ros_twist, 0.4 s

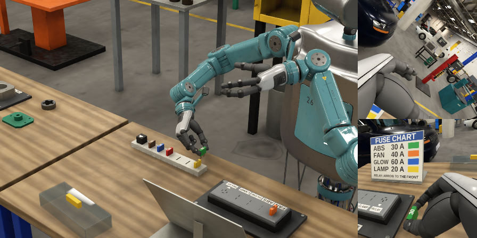R 415 -230 107, -18 74 -65, 97 24 -1, 11, tips 15 28 124, 15 65 125, 6 43 67. L 475 -43 442, 51 -85 -10, -84 -52 15, 96, tips 15 12 123, 21 -106 124, 4 -106 125. Base. Camera 1403 937 1035, -54 -70 -47, -79 61 0

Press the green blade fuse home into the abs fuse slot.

right_twist: {linear: {x: 0.009, y: 0.279, z: 0.005}, angular: {x: 0.00, y: 0.00, z: 0.00}}
right_gripper: {position: 0.000}
right_thumb: {thumb_x: 0.000, thumb_y: 0.000, thumb_z: 0.000}
right_index: {index_x: 0.000, index_y: 0.000, index_z: 0.000}
right_middle: {middle_x: 0.000, middle_y: 0.000, middle_z: -0.004}
left_twist: {linear: {x: 0.000, y: 0.000, z: 0.000}, angular: {x: 0.00, y: 0.00, z: 0.00}}
left_gripper: {position: 0.096}
left_thumb: {thumb_x: 0.000, thumb_y: 0.000, thumb_z: 0.000}
left_index: {index_x: 0.000, index_y: 0.000, index_z: 0.000}
left_middle: {middle_x: 0.000, middle_y: 0.000, middle_z: 0.000}
cmd_vel: {linear: {x: 0.000, y: 0.000}, angular: {z: 0.000}}
